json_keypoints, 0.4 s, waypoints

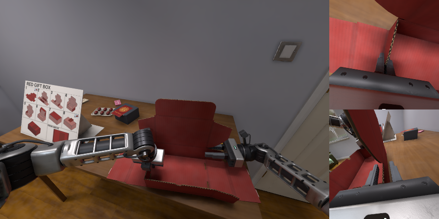R 473 -199 65, 17 98 -11, 98 -18 -2, 30. L 447 38 19, 28 -6 -96, -18 -98 0, 3. Base. Head -2 32. Camera 129 -4 495, 85 -3 -53, -4 -100 0
{"right": {"points": [452.3, -316.4, 77.4, 448.4, -194.5, 65.2, 498.1, -203.4, 64.3]}, "left": {"points": [413.4, 44.3, 134.2, 445.1, 26.3, 19.3, 449.3, 48.9, 19.2]}, "base": [0.0, 0.0, 0.000], "head": [-0.039, 0.562]}

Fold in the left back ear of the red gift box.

{"right": {"points": [450.5, -327.7, 78.1, 446.6, -205.7, 66.0, 496.3, -214.7, 65.0]}, "left": {"points": [415.1, 44.3, 129.2, 446.1, 25.0, 14.2, 450.7, 49.9, 14.0]}, "base": [0.2, 0.1, 0.000]}
